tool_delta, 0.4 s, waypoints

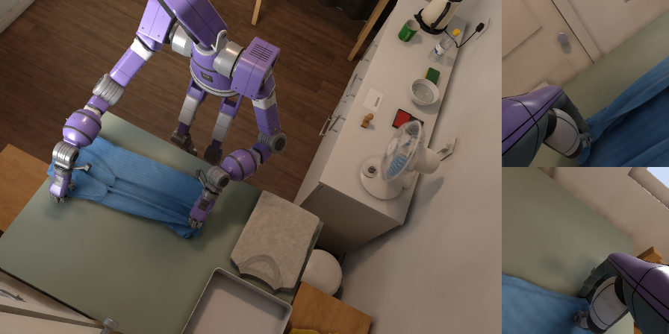R -457 1609 538, 4 99 10, -43 11 -90, 24, tips 15 29 123, 21 68 125, 4 69 125, -13 67 122. L 35 1587 442, -11 97 -22, 42 25 87, 0, tips 15 -45 121, 16 -59 125, 3 -55 124, -12 -52 122. Base. Camera 2426, 15 91 40, 99 -16 0

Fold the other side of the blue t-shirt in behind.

R501494501500500500492t500502501i500493500m500492500r500492500 L500500500t504476487i503521491m501508496r500500500 B500500500
